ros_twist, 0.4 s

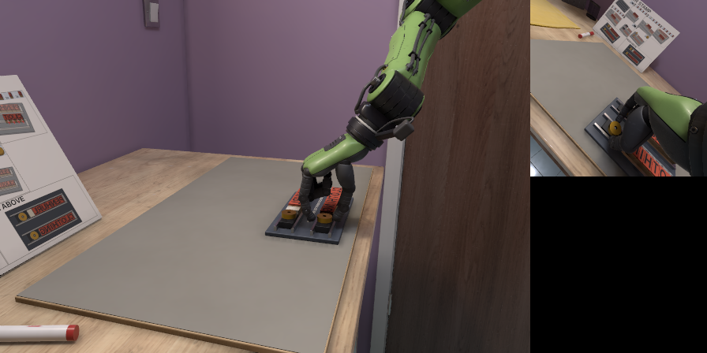R 279 -444 43, 0 -1 -100, 66 -75 1, 17, tips 14 25 124, 16 68 125, 6 45 63, -10 43 56. Base. Camera 847 -31 320, -69 -67 -29, -70 72 0

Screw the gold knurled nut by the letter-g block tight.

twist: {linear: {x: -0.001, y: 0.001, z: 0.001}, angular: {x: -0.04, y: 0.07, z: 0.87}}
gripper: {position: 0.011}
thumb: {thumb_x: 0.003, thumb_y: 0.010, thumb_z: 0.000}
index: {index_x: -0.004, index_y: -0.005, index_z: 0.000}
middle: {middle_x: 0.000, middle_y: -0.001, middle_z: 0.021}
ring: {ring_x: 0.000, ring_y: -0.003, ring_z: 0.021}
cmd_vel: {linear: {x: 0.000, y: 0.000}, angular: {z: 0.000}}
